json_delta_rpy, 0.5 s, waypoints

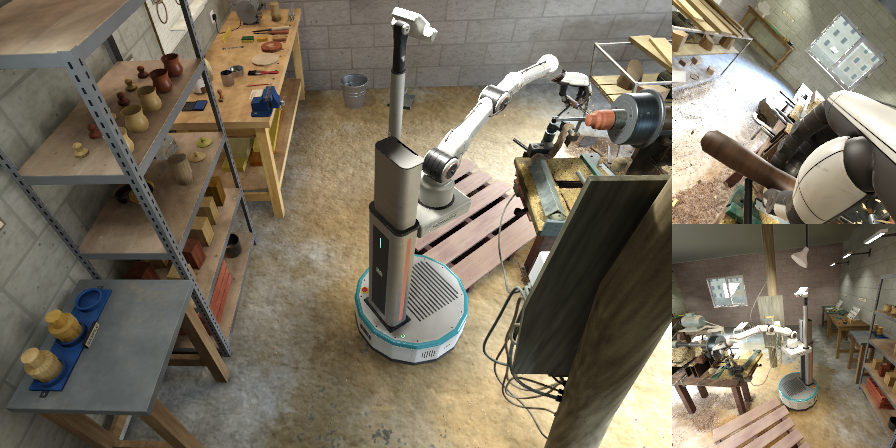R 972 31 269, 25 -22 -94, 86 -39 32, 26, tips 21 38 177, 30 86 177, 7 85 178, -18 80 172, -39 83 155. Base. Camera -965 -942 1387, 33 61 -72, 85 -53 -5

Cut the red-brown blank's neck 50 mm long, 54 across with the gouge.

{"arm": {"position": {"x": -1.3, "y": -4.9, "z": 1.1}, "rotation": {"roll": -0.2, "pitch": 0.2, "yaw": 0.0}, "grip": 0.08, "thumb": {"thumb_x": -8.0, "thumb_y": 28.0, "thumb_z": -9.0}, "index": {"index_x": -0.8, "index_y": -13.5, "index_z": -4.7}, "middle": {"middle_x": 0.2, "middle_y": -10.7, "middle_z": -4.6}, "ring": {"ring_x": 0.4, "ring_y": -3.5, "ring_z": -1.4}}, "base": {"forward": -0.1, "left": -0.1, "turn_left": 0.0}}
